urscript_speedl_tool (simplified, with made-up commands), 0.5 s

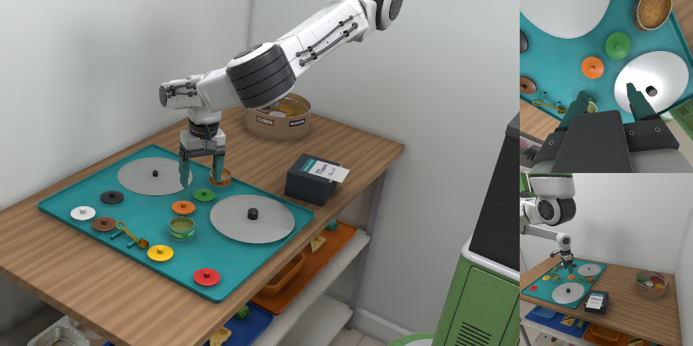R -64 786 1304, 0 100 0, 91 0 42, 72. Base. Camera 893, 5 50 86, 100 -10 0

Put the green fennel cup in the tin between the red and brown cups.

speedl(in_tool([-0.122, -0.130, 0.040, 0.01, 0.00, -0.28]), a=5)
rq_move(60)
set_base([0.000, 0.000, 0.000])
